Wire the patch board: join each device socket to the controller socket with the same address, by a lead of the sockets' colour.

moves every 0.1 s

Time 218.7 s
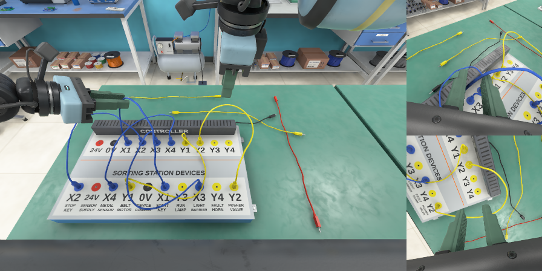C551 R511561325497599515507486599024e586520295 L451575331569549553560500420022e359547246 E500551

L502495499498499503500
L502496498498499502500
L501496498498500502500
L501495498498500502500
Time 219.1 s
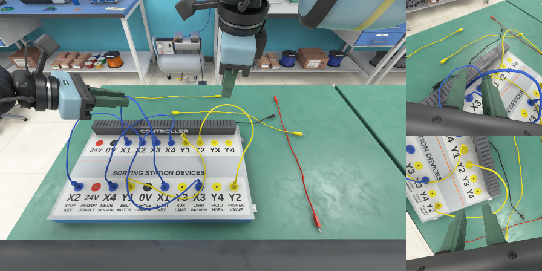C551 R511561325497599515507486599024e586520295 L452573330567553552561500421022e359546248 E500551

L501495498498500502500
L501496498499500502500
L501495498499500502500
L501496498498500502500
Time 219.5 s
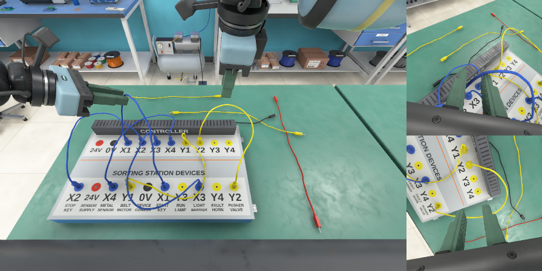C551 R511561325497599515507486599024e586520295 L452571329565557551561500421022e360545249 E500551

hold
hold
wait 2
L501499500
L502499500
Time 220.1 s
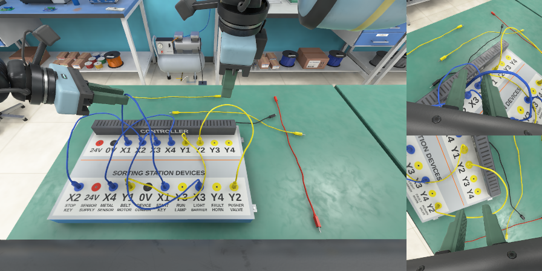C551 R511561325497599515507486599024e586520295 L452571329565557550561500421022e360544249 E500551

hold
hold
hold
L500500499499500502500
L500500499497500504500
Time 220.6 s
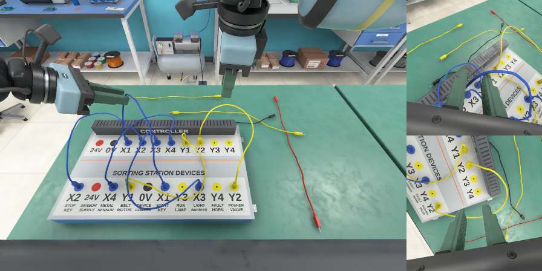C551 R511561325497599515507486599024e586520295 L453571329564559549561500421022e360544250 E500551

L499499500495500508500
L499499500492501511500
L499500499490502513500
L498500498490502514500
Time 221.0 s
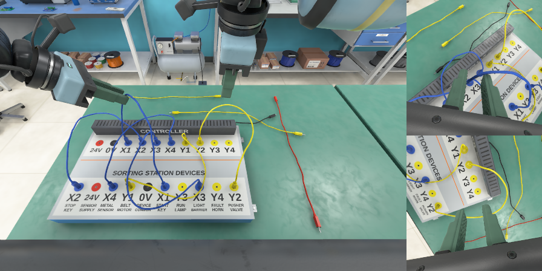C551 R511561325497599515507486599024e586520295 L452570329553575540559500420022e363540256 E500551

L498499498490501515500
L498498498490501515500e517481522
L497499498490502515500
L497498498489502515500
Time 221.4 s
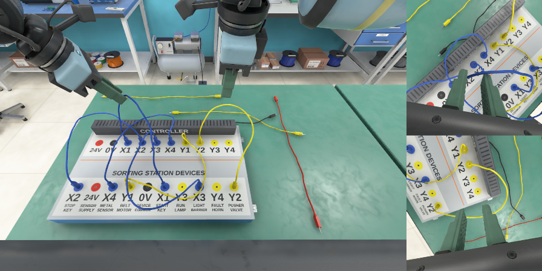C551 R511560324497599515507486599024e586520295 L451570328538588528558501418022e370533265 E500551

L497497499489501515500
L497497499490501515500
L497496499490502515500
L496494501491503515500
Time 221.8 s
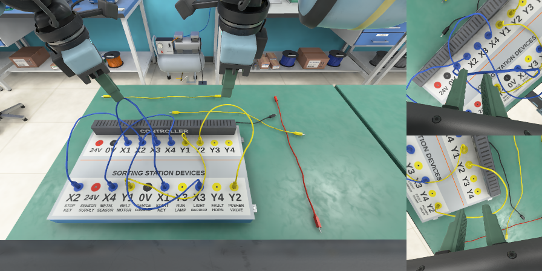C551 R511560324497599515507486599024e586520295 L449568327515598510555501416022e379527274 E500551

L493488506492505516500
L491483511494506516500
L491479514495507514500
L491478515496507512500e525482510
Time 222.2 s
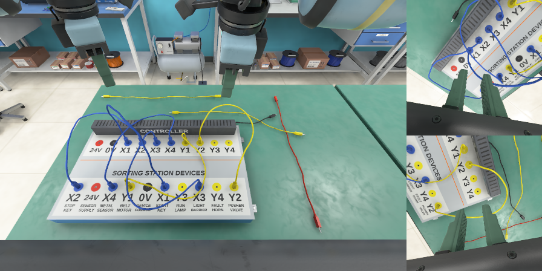C551 R511560324497599515507486599024e586520295 L446560332493600501546504411022e390520281 E500551

L493483512498506509500e518484505
L495489508499504506500e513488503
L497496504e507492501
L499500501e501499500
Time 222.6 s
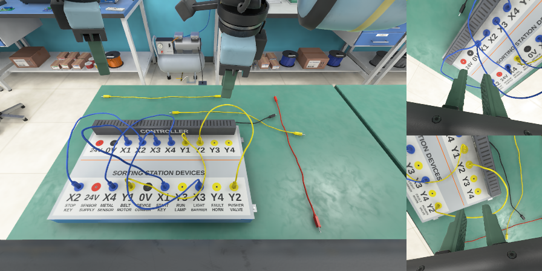C551 R511561325497599514507486599024e586520295 L444557335486599499541505409022e396515283 E500551

hold
L500500500500500501500
L500500500
hold
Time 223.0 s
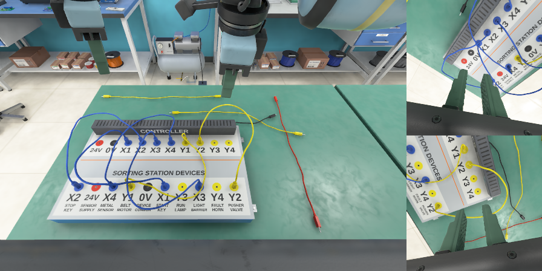C551 R511561325497599515507486599024e586520295 L444556335485599499541506409022e397515283 E500551

hold
hold
L499501500
hold
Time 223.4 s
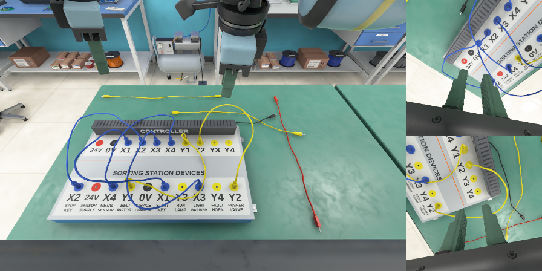C551 R511561325497599515507486599024e586520295 L443556335485599499541506409022e397515283 E500551

hold
hold
hold
hold
hold
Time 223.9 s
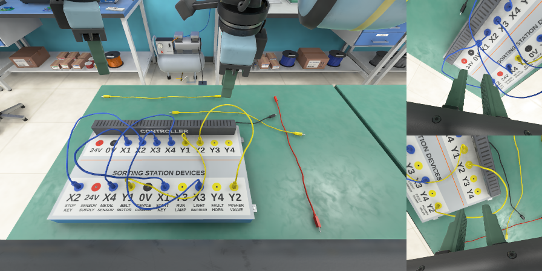C551 R511561325497599515507486599024e586520295 L443556335485599499541506409022e396515283 E500551

B502502500
B509507500
B517514500
B525521500
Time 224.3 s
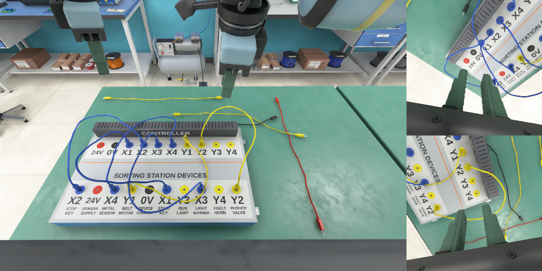C550 R511560325496599515507485599024e585520296 L443556336485599500541506409022e396515284 E500551

B532527500
B536530500
B539532501
B540534501
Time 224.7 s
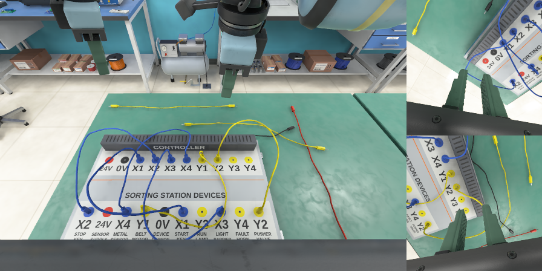C551 R511561325497599515507486599024e586520295 L443556336485599499541506409022e396515283 E500551

B539533500
B537531500
B533527500
B527523500
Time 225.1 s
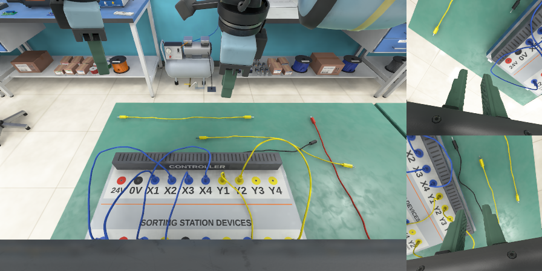C551 R511561324497599514507486599024e586520294 L444557335485599499541505409022e397515283 E500551

B520517500
B512511500
hold
hold
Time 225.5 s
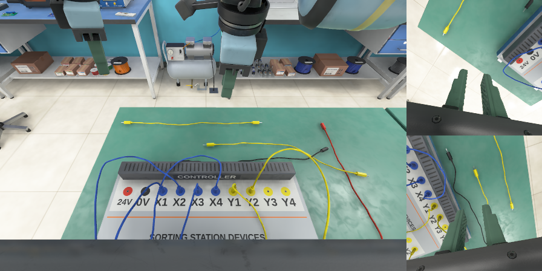C551 R511561324497599514507486599024e587520294 L444557335485599499541505409022e397515282 E500551

hold
hold
hold
hold
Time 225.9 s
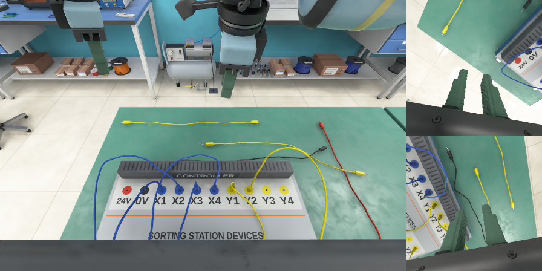C551 R511561325497599515507486599024e586520295 L444556335485599499541506409022e397515283 E500551

hold
hold
R504503504500499498500 L499504503500501502500
R509508510499499495500 L496509507499502504500e506497502
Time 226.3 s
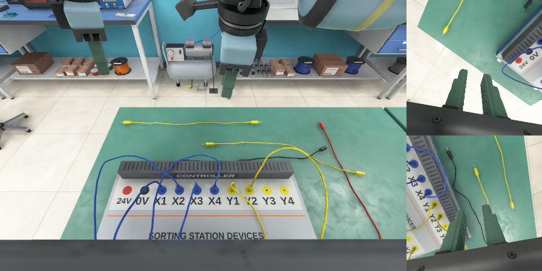C551 R511561325498599515507485599024e586520295 L443557336484599500541506409022e397515283 E500551

R517514520499498491500 L493516513498504507500e512496505
R524519528499497487500 L490521519497507509500e517501510
R530524533499496485500 L488527523497508512500
R532525536498496483500 L487529525497508513500
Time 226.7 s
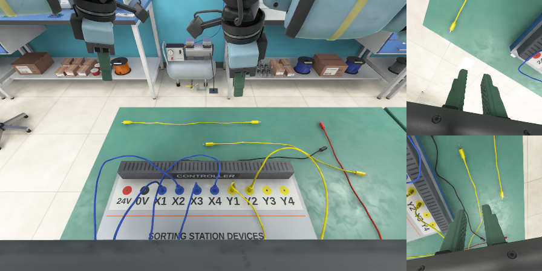C551 R521569336514598513500487599024e583522297 L439566343471596497532507405022e403516287 E500551

R532524536498496482500 L487528525497508513500
R532525536499496483500 L486530524497509513500
R531527535499496483500 L487532524497509514500
R530530533499496482500 L488534523497508514500
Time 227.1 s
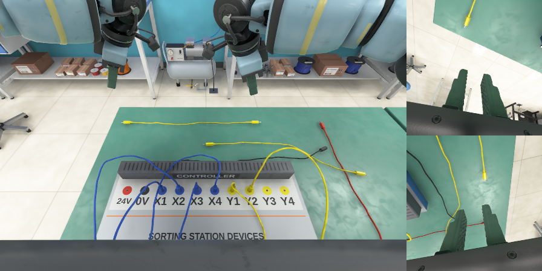C551 R535580352538592512491491599024e576527299 L433579354452588497518507402022e413523294 E500551

R525533529499496483500 L490536520497508512500
R520534525499496485500 L491538517497508511500
R515537519500496487500 L494539513498507510500
R511539513500497489500 L496540509498506509500
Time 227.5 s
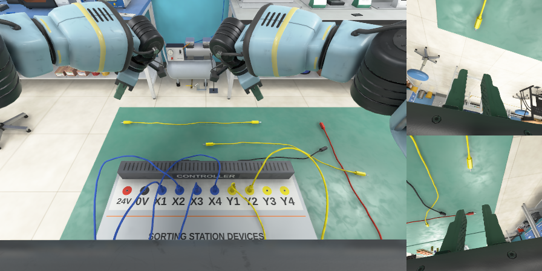C551 R544595363558581513484495599024e566537302 L429596361438578499506504400022e423534299 E500551

R506542507499497490500 L498542505498505508500
R501543503499497491500 L500543502499504507500
R499542500500498492500 L500542501499504506500
R499538500500498493500 L500538500499504505500
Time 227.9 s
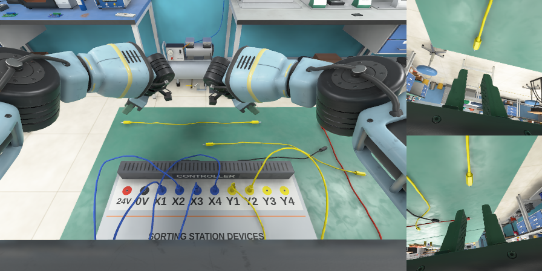C551 R545613365568572514481499598024e557550302 L429614363430571502499501400022e430546301 E500551

R499528500500498495500 L501528500499503504500
R499518500500499497500 L501518500
R500508500 L500508500
L499503500
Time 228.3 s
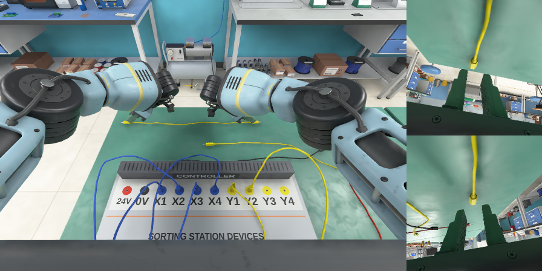C551 R545622365571568515479500598024e552557301 L429623363427568503496500400022e433553301 E500551

hold
hold
R502502501 L497503501500501501500
R505505502 L494505502
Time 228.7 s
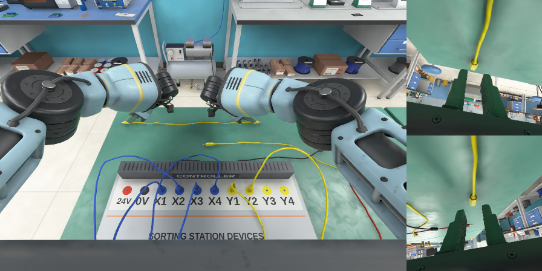C551 R546623365571569515479500598024e553557301 L428624363427568504495500400022e433553301 E500551

R506507503500499500500 L492508502500501500500
R506508503 L492508502500501500500
R504509502 L494509501500501500500
R503509501 L496508501
